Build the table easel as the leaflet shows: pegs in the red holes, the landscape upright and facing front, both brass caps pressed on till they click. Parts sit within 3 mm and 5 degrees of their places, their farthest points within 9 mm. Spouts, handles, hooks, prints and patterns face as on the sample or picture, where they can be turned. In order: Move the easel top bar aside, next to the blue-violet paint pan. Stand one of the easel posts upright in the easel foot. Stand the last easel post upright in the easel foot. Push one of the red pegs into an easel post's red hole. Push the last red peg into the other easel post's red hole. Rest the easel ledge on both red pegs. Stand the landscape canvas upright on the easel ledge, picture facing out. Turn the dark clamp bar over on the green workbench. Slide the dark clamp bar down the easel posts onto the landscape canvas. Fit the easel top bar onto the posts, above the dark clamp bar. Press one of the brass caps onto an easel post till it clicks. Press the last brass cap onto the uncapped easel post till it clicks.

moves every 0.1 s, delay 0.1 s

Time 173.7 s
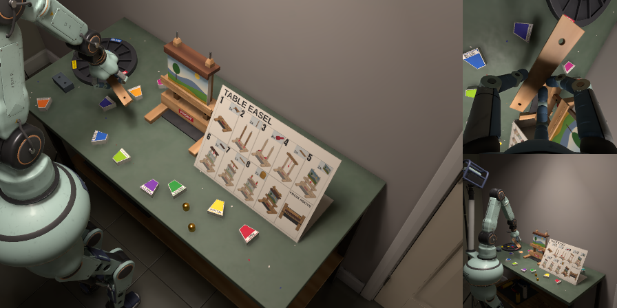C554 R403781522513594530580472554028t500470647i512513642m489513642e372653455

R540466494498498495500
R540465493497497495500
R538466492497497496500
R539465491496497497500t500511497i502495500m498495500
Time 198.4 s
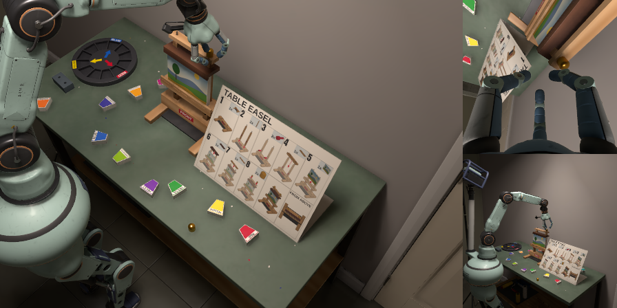C554 R481733496519597513554479581036t500474646i522513646m478513646e392657450

R495528461502509493500
R495534461501509494500
R495537462500508496500
R495537463499508497500
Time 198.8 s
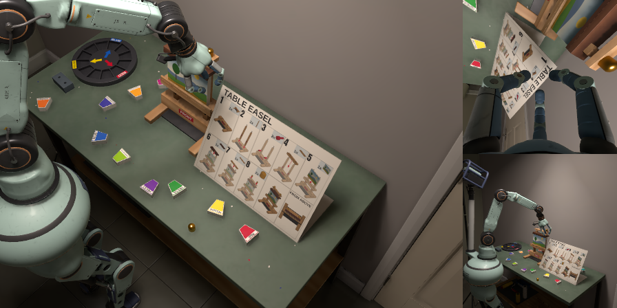C554 R479745479532594513561469573036t500474646i522513646m477513646e384653443

R495536462498509499500
R494535461498510500500
R493535460498510501500
R493535460498509502500
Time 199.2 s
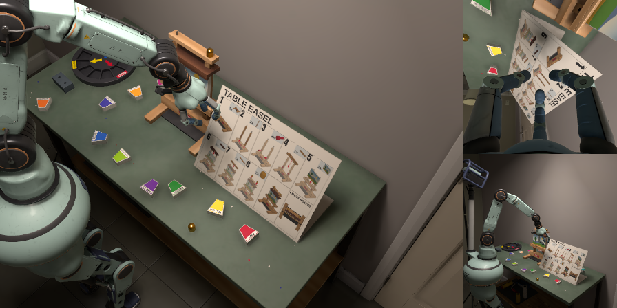C554 R477761462535593508570468564036t500474646i522513646m477513646e385653441

R492534461498509503500
R491534462498509503500
R491535462498508504500
R491536462498508506500
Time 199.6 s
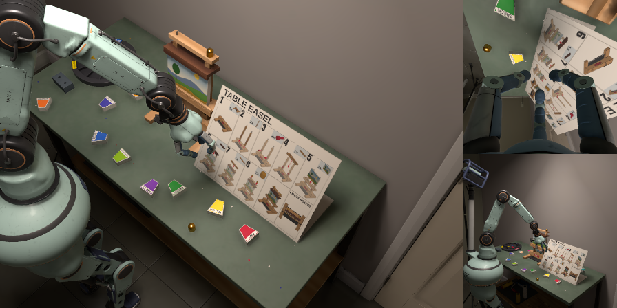C554 R473776445532595501579472555036t500474646i522513646m477513646e392655439

R491536463498508508500
R491535463497509511500
R492535462497509513500
R492535463498508515500
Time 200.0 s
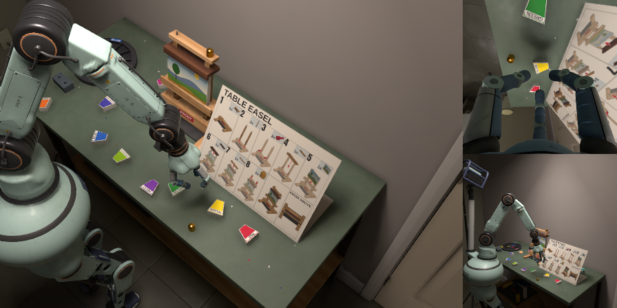C554 R469792428520598495588484545036t500474646i522513646m477513646e404661435

R491534466498508516500
R492531470498508514500
R494528479499506510500
R496522488499503506500
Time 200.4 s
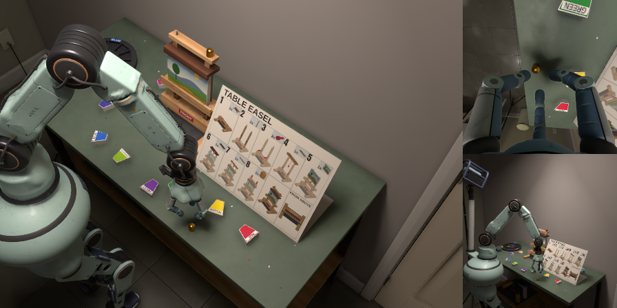C554 R465807413497600491594506534036t500474646i522513646m477513646e419672429

R498512495
R499504499
hold
R500500500
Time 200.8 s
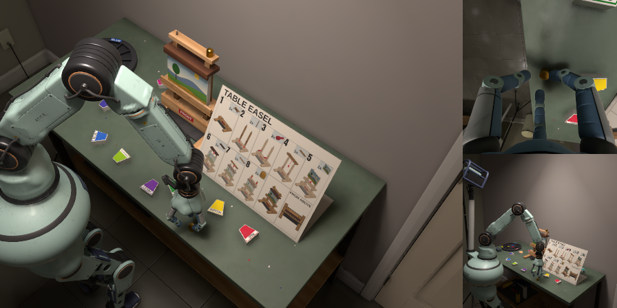C554 R463813410491599490594511532036t500474646i522513646m477513646e424676427

hold
hold
hold
R503505501
R506511501501500500500
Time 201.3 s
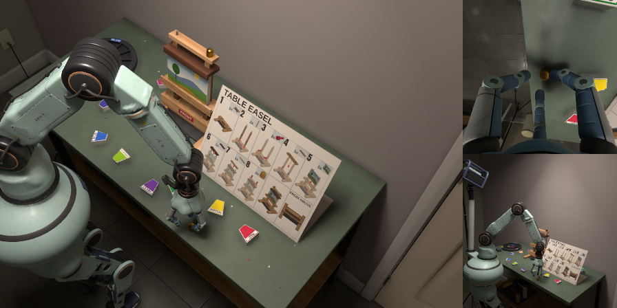C554 R464813410492599490594511532036t500474646i522513646m477513646e424676427

R505515501
R503515501
R501513501
R500511500
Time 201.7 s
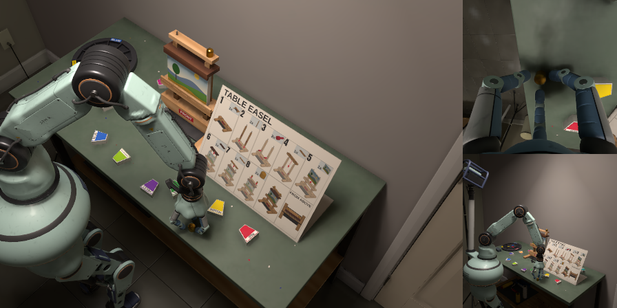C554 R466819410491599491594511532036t500474646i522513646m477513646e428681426

R500506500
R500502500
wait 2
Rt500511500i490494500m509495500
hold
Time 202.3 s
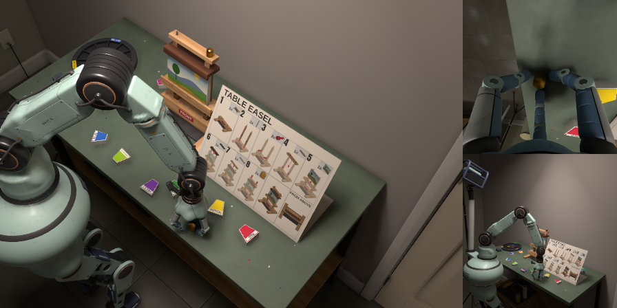C554 R466821410492599491594511532036t500474646i522513646m477513646e430683426

Rt500508500i494496500m507496500
Rt500506497i492495496m508495496
Rt500512494i484491491m516491491
Rt500516491i479488486m521488486
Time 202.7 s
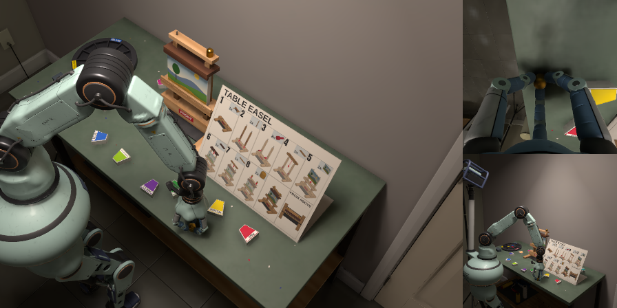C554 R465821410492599491594511532019t500483647i515508647m484509647e430683426

Rm520488487
Rt500516492
Rt500517491i479488486m520487487
Rm521487487
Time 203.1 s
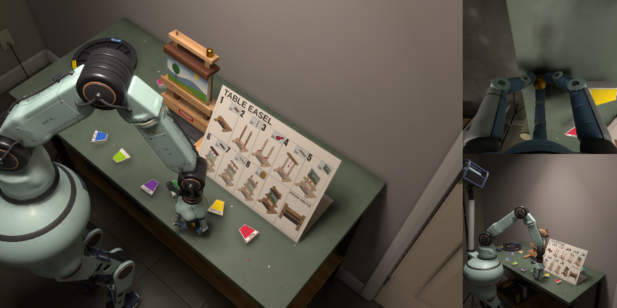C554 R465821410492599491594511532016t500484646i513508646m486509645e430683426

hold
R500494501500500499500
R500483502500499499500
R500474511500497495500
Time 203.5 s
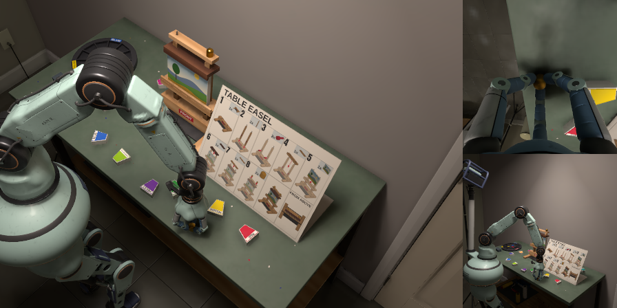C554 R466821410492599491594510532016t500484646i513508646m486509645e429682426

R501469524501494490500
R500467535501491486500
R499467540501489485500
R497467541501489485500
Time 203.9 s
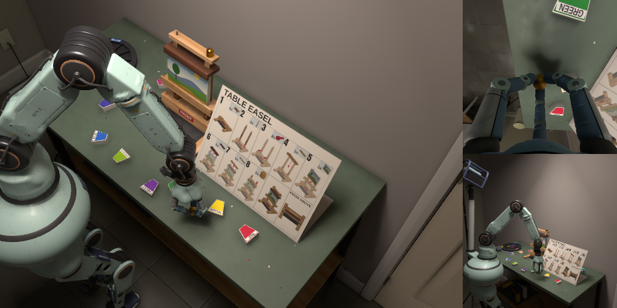C554 R466808420507599492592497540016t500484646i513508646m486509645e418670432

R496466542502489486500
R496466543502489488500
R497466544502489490500m520486487
R498466545502489493500
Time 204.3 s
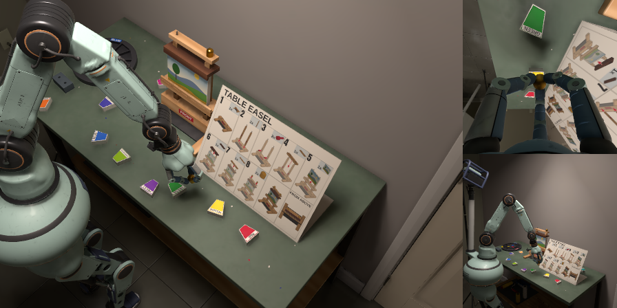C554 R465793438528596497581478554016t500484646i513508646m486509645e401659439

R498467545502489495500
R498466545503489496500
R497466546502488498500
R496466546502488498500
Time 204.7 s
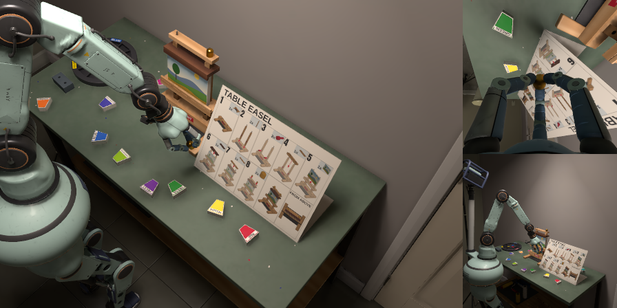C554 R464778458537593505569469566016t500484646i513508646m486508645e386653442

R496467545502488499500
R495468545501488500500i480487487
R494468545501488500500
R492466545501489501500
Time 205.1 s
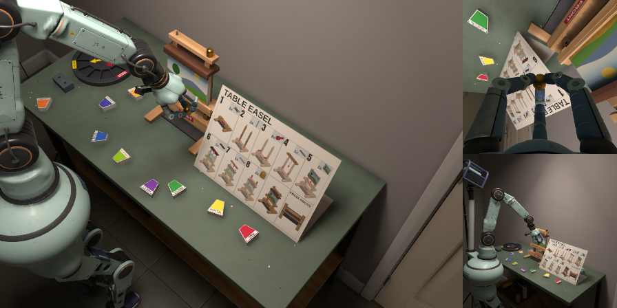C554 R462763478537592513555467577016t500484646i513508646m486508645e377651442

R490465544500489502500
R491467543498489503500
R492467544497489504500
R494469546495490506500
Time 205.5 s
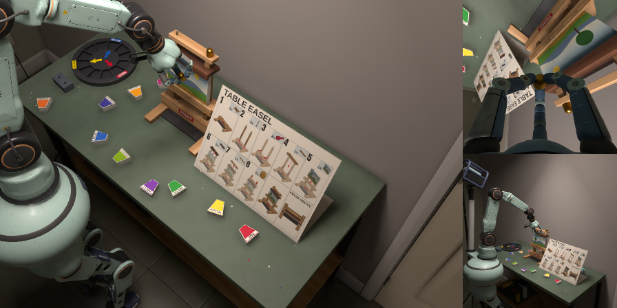C554 R458749497533593518542469585016t500484646i513507646m486508645e373650443

R496473545494491507500
R497478543493491508500
R496482541493491508500
R496487538493491508500
